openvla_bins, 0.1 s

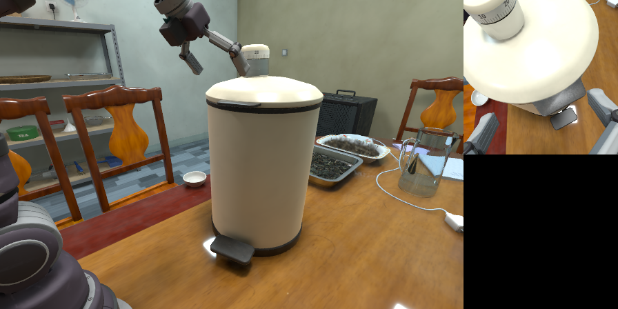R -18 -134 359, 46 49 74, 75 24 -62, 92. Camera 422, 0 -92 -40

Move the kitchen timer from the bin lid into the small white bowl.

129 119 131 138 129 119 255
